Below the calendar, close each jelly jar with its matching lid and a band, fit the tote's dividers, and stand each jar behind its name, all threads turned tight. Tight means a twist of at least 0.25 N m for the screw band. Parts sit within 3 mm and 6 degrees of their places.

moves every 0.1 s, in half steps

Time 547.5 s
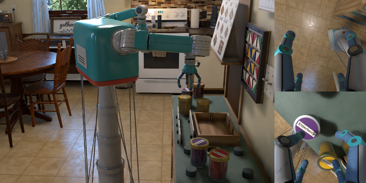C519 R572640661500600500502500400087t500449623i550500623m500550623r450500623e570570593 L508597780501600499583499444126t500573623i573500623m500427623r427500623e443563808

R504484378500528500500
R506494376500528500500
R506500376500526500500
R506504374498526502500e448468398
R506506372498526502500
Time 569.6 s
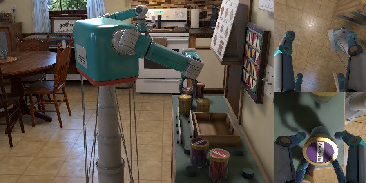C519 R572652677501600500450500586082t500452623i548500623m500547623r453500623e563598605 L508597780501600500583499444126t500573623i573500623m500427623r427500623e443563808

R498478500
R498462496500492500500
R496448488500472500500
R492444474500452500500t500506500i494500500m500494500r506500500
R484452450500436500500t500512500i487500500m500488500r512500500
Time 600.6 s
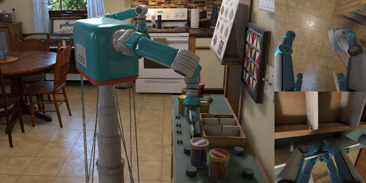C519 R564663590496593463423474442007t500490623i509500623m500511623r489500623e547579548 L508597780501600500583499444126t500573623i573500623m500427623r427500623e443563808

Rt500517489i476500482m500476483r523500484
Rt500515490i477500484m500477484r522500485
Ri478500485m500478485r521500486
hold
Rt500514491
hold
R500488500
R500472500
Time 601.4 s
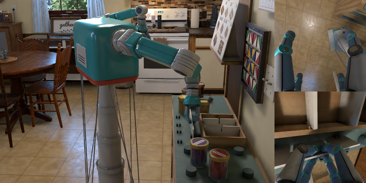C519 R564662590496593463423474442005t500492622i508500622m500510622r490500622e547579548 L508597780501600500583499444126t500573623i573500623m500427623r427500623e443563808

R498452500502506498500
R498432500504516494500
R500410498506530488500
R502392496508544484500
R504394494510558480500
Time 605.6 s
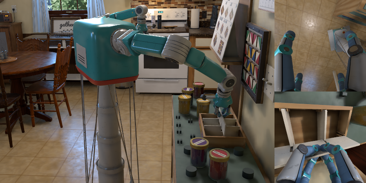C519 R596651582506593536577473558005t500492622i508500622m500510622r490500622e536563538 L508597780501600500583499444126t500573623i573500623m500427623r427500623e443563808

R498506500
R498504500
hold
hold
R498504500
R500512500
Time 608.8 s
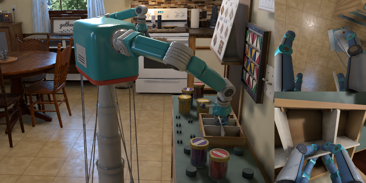C519 R596662582505593535577473558010t500489623i511500623m500512623r488500622e538570539 L508597780501600500583499444126t500573623i573500623m500427623r427500623e443563808

Rm500504500r496500500
Ri503500500
R498494498i503500500m500501500r500500501
R498482498t500498501i503500501m500501501r500500501
R498468496r499500501
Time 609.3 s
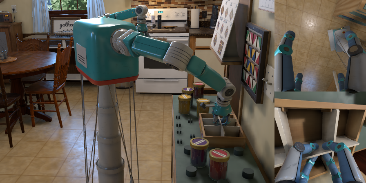C519 R596661582505593535577473558017t500486622i515500622m500516622r485500622e538569539 L508597780501600500583499444126t500573623i573500623m500427623r427500623e443563808

R496452484500498498500t500498501
R492442464498496498500t500494500i506500500m500506500r494500500
R486442436492494494500t500485500i514500500m500514500r486500500
R482448412488490490500t500478500i522500500m500522500r478500500
R478462394484486488500t500474500i527500500m500527500r473500500
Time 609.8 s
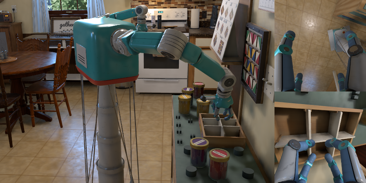C519 R593647569508595531573473563042t500472623i527500623m500527623r474500623e531556535 L508597780501600500583499444126t500573623i573500623m500427623r427500623e443563808

R476476382482484486500t500477500i525500500m500525500r474500500
R472484378480482486500
R470486378478482488500t500492500r490500500
R466488380478482488500
R464488380478482488500
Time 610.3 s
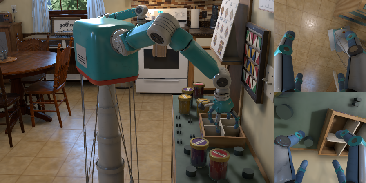C519 R586642536516598514558479578089t500449623i551500623m500551623r449500623e523542535 L508597780501600500583499444126t500573623i573500623m500427623r427500623e443563808

R460490380478482488500
R458490382478484488500
R458490388478484490500
R460490398478484492500
R466496414480484494500
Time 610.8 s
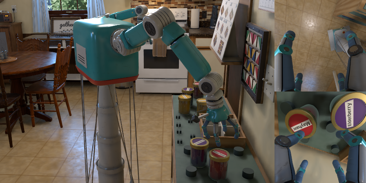C519 R575640504525597498544491590090t500448623i551500623m500551623r448500623e519537535 L508597780501600500583499444126t500573623i573500623m500427623r427500623e443563808

R472500432482486494500
R480506452486490496500
R488508472490494498500
R494504488494496498500
hold
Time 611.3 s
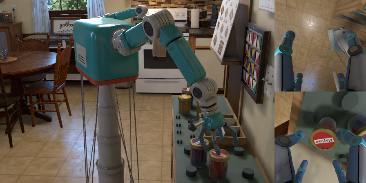C519 R571641492529595489535500594090t500448623i551500623m500551623r448500623e519539534 L508597780501600500583499444126t500573623i573500623m500427623r427500623e443563808

hold
hold
hold
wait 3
R500512502
R502524504
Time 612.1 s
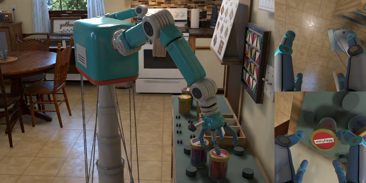C519 R571642493529595489535500594090t500448623i551500623m500551623r448500623e519539534 L508597780501600500583499444126t500573623i573500623m500427623r427500623e443563808

R500534502
R500538500t500502500i498500500m500499500r501500500
R500536500t500501500i499500500
R498528500t500501500
R498518498r501500500
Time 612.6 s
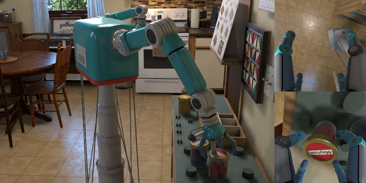C519 R571652493529595489535500594088t500450623i550500623m500551623r449500623e521546532 L508597780501600500583499444126t500573623i573500623m500427623r427500623e443563808

R500512500
hold
R500500500
hold
R498498500t500504500i495500500m500495500r505500500
hold
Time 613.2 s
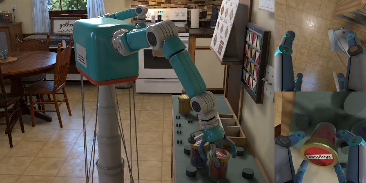C519 R571654493529595489535500594087t500450623i550500623m500550623r450500623e522548532 L508597780501600500583499444126t500573623i573500623m500427623r427500623e443563808

Rt500504500i495500500m500495500r505500500
Rt500503500i495500500m500495500r505500500
Rt500504500i495500500m500495500r505500500
Rt500504500i495500500m500495500r505500500
Rt500505500i495500500m500495500r505500500
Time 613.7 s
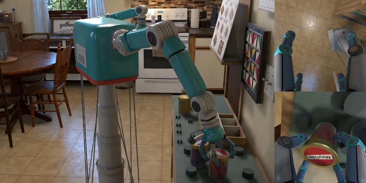C519 R571654493529595489535500594073t500456623i542500623m500543623r457500623e522548532 L508597780501600500583499444126t500573623i573500623m500427623r427500623e443563808

Rt500505500i495500500m500495500r500500499
Rt500505500i500500501m500495500r499500500
Rt500499500m500495500
Rt500508499i487500498m500488498r514500498
Rt500517496i473500493m500476493r527500494
Rt500526492i464500486m500467487r536500488
hold
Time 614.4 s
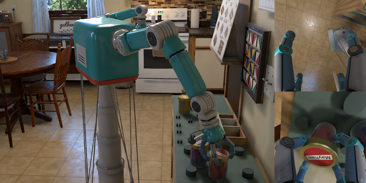C519 R571654493528595489535500594062t500461623i539500623m500536623r459500623e522548532 L508597780501600500583499444126t500573623i573500623m500427623r427500623e443563808

hold
Rm500470488
Rt500523493
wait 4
R500492500
hold
hold
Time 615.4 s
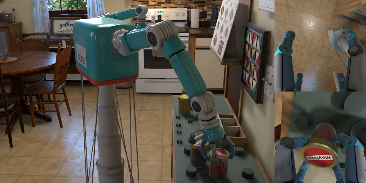C519 R571654493529595489535500594061t500461623i539500623m500536623r459500623e522548532 L508597780501600500583499444126t500573623i573500623m500427623r427500623e443563808

hold
R498480500500496500500
R498462500500492500500
R500440504500484500500
R502424512500476502500
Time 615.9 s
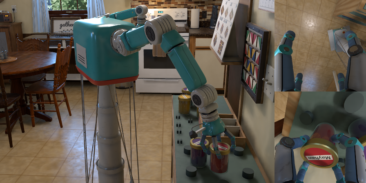C519 R571645494529595492527500596061t500461623i539500623m500536623r459500623e520543533 L508597780501600500583499444126t500573623i573500623m500427623r427500623e443563808

R508412526500468502500i467499487m501470488r534499488
R514412544502464502500i467499487m501470488r534499488
R520426564502464502500i467499487m501470488r534499488
R526446580500466502500i467499487m501470488r533499488e482464512
R530468592500470502500i467498487m501470488r533499488
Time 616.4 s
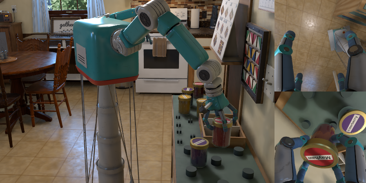C519 R577627510528596501495500600061t500461623i539500623m500536623r460500623e515529537 L508597780501600500583499444126t500573623i573500623m500427623r427500623e443563808

R536484598500474500500i467498487m501470488r533498488
R534496602500476500500i467498487m501470488r533498488
R534500604500478500500i467498487m501470488r533498488
R534502604500480502500i467498487m501470488r533498488
R536502604500480502500i467498487m501470488r533498488
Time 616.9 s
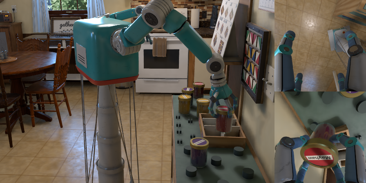C519 R587628538526596507474500596061t500461623i539500623m500536623r460500623e518528540 L508597780501600500583499444126t500573623i573500623m500427623r427500623e443563808

R536502606502478500500i467498487m501470488r533498488
R534504606502478500500i467498487m501470488r533498488
R534502604500478500500i467498487m501470488r533498488
R536502604500478500500i467498487m501470488r533498488
R536500604500478500500i467498487m501470488r533498488
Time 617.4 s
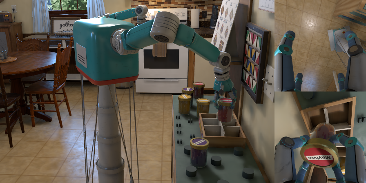C519 R597631567523597512455500589061t500461623i539500623m500536623r460500623e525542536 L508597780501600500583499444126t500573623i573500623m500427623r427500623e443563808

R538500602500480500500i467498487m501470488r533498488e540622490
R538500600500480500500i467498487m501470488r533498488e552612512
R534502598500480500500i467498487m501470488r533498488e558590528
R526504582500482500500i467498487m502470488r533498488
R520506564500486498500i467497487m502470488r533497488
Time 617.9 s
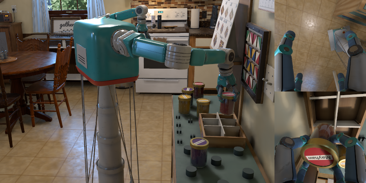C519 R606633592520597515440499580061t500462623i539500623m500536623r460500623e538570539 L508597780501600500583499444126t500573623i573500623m500427623r427500623e443563808

R514506544500492498500i467497487m502470488r533497488
R508508528500494500500i467497487m502470488r533497488
R504502514i467497487m502470488r533497488
Ri467497487m502470488r533497488
Ri467497487m502470488r533497488
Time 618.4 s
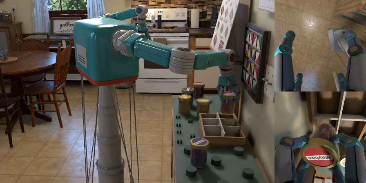C519 R608635598519597516437500577061t500462623i539500623m500536623r460500623e542575543 L508597780501600500583499444126t500573623i573500623m500427623r427500623e443563808

Ri467497487m502470488r533497488
Ri467497487m502470488r533497488
Ri467497487m502470488r533497488
R496496500i467497487m502470488r533497488
Ri467497487m502470488r533497488
Ri467497487m502470488r533497488
Ri467497487m502470488r533497488
Ri466497487m502470488r533497488
Ri466497487m502470488r533497488
R498498498500500498500i466497487m502470488r533497488
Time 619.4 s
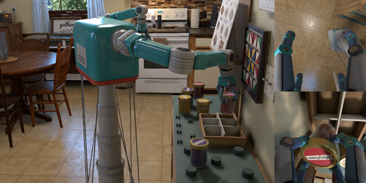C519 R608635598519597516437500577061t500462623i539500623m500536623r460500623e542575543 L508597780501600500583499444126t500573623i573500623m500427623r427500623e443563808

R498506500502500496500i466497487m502470488r533497488
R498518500504500496500i466497487m502470489r533497489
R498530502i466497487m502470489r533496489
R498540500i466496487m502470489r533496489
R498546500i466496487m502471489r533496489
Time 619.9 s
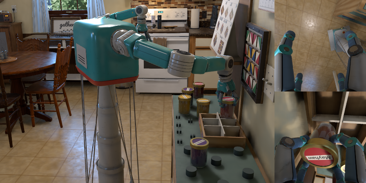C519 R608643598521596518437500577061t500461623i539500623m500536623r460500623e541579543 L508597780501600500583499444126t500573623i573500623m500427623r427500623e443563808

R498544498i466496487m502471489r533496489
R496536500t500523492i466496487m502471489r533496489
R498524500i466496487m502471489r533496489
R498516500i466496487m502471489r533496489
R498506500i466496487m502471489r533496489
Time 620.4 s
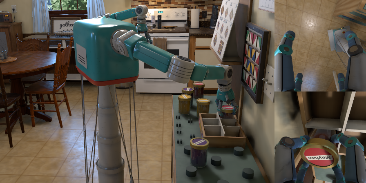C519 R608653598521596518437500577061t500462622i539500623m500536623r460500623e541584545 L508597780501600500583499444126t500573623i573500623m500427623r427500623e443563808

Ri466496487m502471489r533496489
Rt500522493i466496487m503471489r533496489
Ri466496487m503471489r533496489
Rt500523493i466496487m503471489r533496489
R498494500i466496487m503471489r533496489
Ri466496487m503471489r533496489
R500496500t500522493i466496487m503471489r533496489
Ri466496487m503471489r533496489
R498494500t500523493i466496487m503471489r532496489
Ri466496487m503471489r532496489
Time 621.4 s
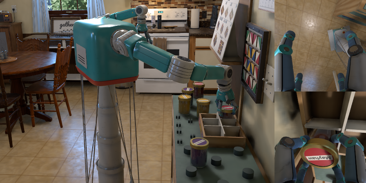C519 R608653598521596518437500577061t500462622i539500623m500536623r460500623e541584545 L508597780501600500583499444126t500573623i573500623m500427623r427500623e443563808

Rt500522493i466496487m503471489r532496489
Ri466496486m503471489r532496489
R498498500t500516496i475498493m502479494r524497494
Rt500505499i492499499m501493499r507499499
Rt500499500i501500500m500501500r499500500
Rt500498500i502500500m500502500r498500500
Rt500497500i503500500m500503500r497500500
Rt500497500i504500500m500505500r496500500
Rt500491500i509500500m500512500r492500500
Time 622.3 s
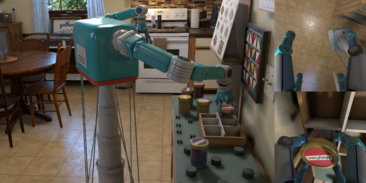C519 R608653598521596518437500577070t500457623i543500623m500541623r455500623e541584545 L508597780501600500583499444126t500573623i573500623m500427623r427500623e443563808

Rt500493500i507500500m500510500r494500500
Rm500507500r497500500
Ri501500500m500502500
R500494498
R500482498
R500466498
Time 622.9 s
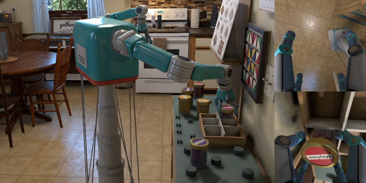C519 R608652598521596518437500577085t500451623i549500623m500549623r451500623e541584544 L508597780501600500583499444126t500573623i573500623m500427623r427500623e443563808

R498452500500498498500
R494446504498492498500t500497500i503500500m500503500r497500500
R482452514492484498500
R464466528490478498500
R444482544490474498500
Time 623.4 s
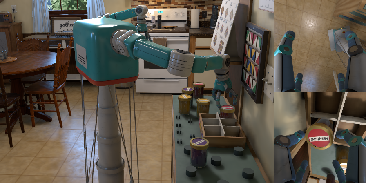C519 R604640601521596516429504570089t500448623i551500623m500551623r449500623e541577543 L508597780501600500583499444126t500573623i573500623m500427623r427500623e443563808

R432494560490474498500
R428500574488472498500
R432504582488470498500
R452504580490472498500
R472504568490474498500
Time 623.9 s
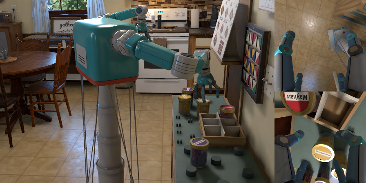C519 R587641621520597511413512548090t500448623i552500623m500552623r448500623e547583549 L508597780501600500583499444126t500573623i573500623m500427623r427500623e443563808

R484502550492478500500
R490500532494484500500
R496498514496492500500
R498498504
hold
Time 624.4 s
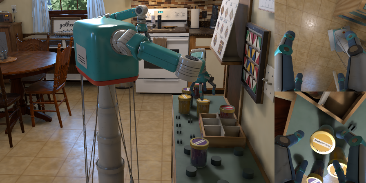C519 R585641629519598508408515536090t500448623i552500623m500552623r448500623e551586556 L508597780501600500583499444126t500573623i573500623m500427623r427500623e443563808

hold
R500508502
R500522504
R498530504
R500534502t500502500i499500500m500499500r502500500
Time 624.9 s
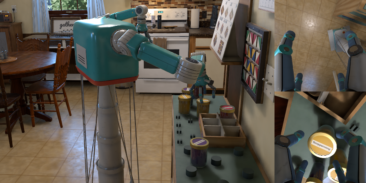C519 R585647630519598508408514536090t500448623i552500623m500552623r448500623e551589557 L508597780501600500583499444126t500573623i573500623m500427623r427500623e443563808

R498532500
R498526498
R498516500i499500500m500499500
R500510500
hold
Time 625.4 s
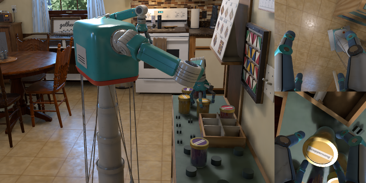C519 R585653630519598508408515536087t500450623i551500623m500551623r450500623e550592558 L508597780501600500583499444126t500573623i573500623m500427623r427500623e443563808

hold
Rt500503500i496500500m500496500r505500500
Rt500504500i495500500m500495500r506500500
Ri495500500m500495500
Rt500503500i495500500m500495500r505500500
Rt500505500i495500500m500495500r505500500
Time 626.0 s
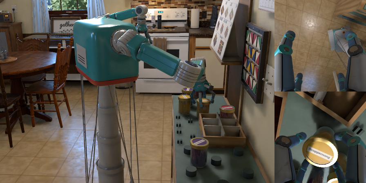C519 R585653630519598508408515536079t500454623i546500623m500546623r455500623e550592558 L508597780501600500583499444126t500573623i573500623m500427623r427500623e443563808

Ri495500500m500495500r505500500
Rt500505500i495500500m500495500r505500500
Rt500505500i495500500m500495500r500500501
Rt500500501i495500500m500495500
Rt500504500i493500499m500493499r508500499
Rt500514497i480500495m500480495r522500495
Rt500524493i469500489m500469489r533500488
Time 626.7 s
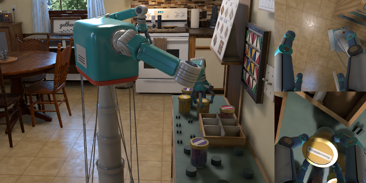C519 R585653630519598508408515536067t500459623i540500623m500539623r459500623e550592558 L508597780501600500583499444126t500573623i573500623m500427623r427500623e443563808

Rt500525492i467500487m500467487r534500487
Ri470500489m500470489
Rt500523493r533500488
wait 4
R498492500
hold
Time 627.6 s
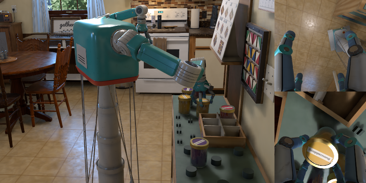C519 R585653630519598508408514536063t500460623i537500622m500537622r461500623e550593558 L508597780501600500583499444126t500573623i573500623m500427623r427500623e443563808

hold
hold
R498480496
R496462490
R496442480
R494426470500502500500i470499489m499470489r533499488
